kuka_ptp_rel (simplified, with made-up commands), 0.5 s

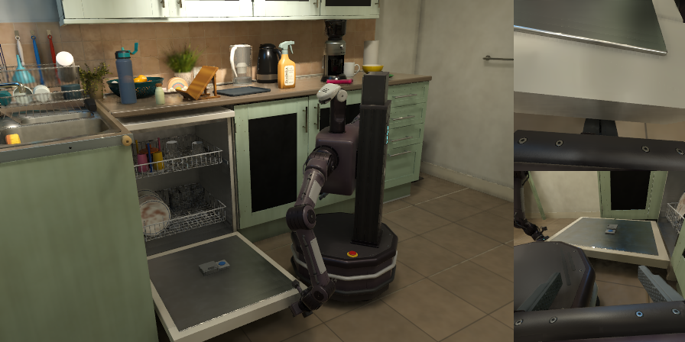R joints 56 106 -126 126 6 45 26, 223 -209 355, 33 90 -26, 94 -35 0, 110. L joints 4 69 -118 67 58 22 71, 110 428 83, 47 -48 -74, -62 -78 11, 0. Torso joints 188. Base. Camera -324 1782 1219, 38 -86 -33, -92 -39 -3

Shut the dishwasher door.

R: PTP_REL {A1 0.01, A2 -0.14, A3 -0.11, A4 -0.10, A5 0.13, A6 -0.01, A7 0.00}
L: PTP_REL {A1 5.86, A2 16.52, A3 -0.31, A4 12.49, A5 1.38, A6 23.31, A7 -8.68}
L: GRIP(5.0)
SET_base({forward 0.3, left -0.3, turn_left -0.10})
